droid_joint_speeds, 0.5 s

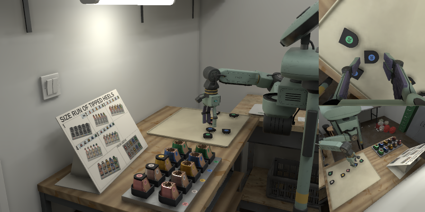R joints 87 101 -70 125 -69 99 -9, 562 -137 905, 0 0 -100, 77 -63 0, 62. Torso joints 581. Base. Camera 82 1337 1451, 44 -85 -29, -89 -46 -2

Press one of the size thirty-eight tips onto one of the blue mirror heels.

[0.01, -0.05, -0.09, 0.06, -0.09, -0.05, 0.01, 0.58, 0.000, 0.000, 0.000, 0.000]
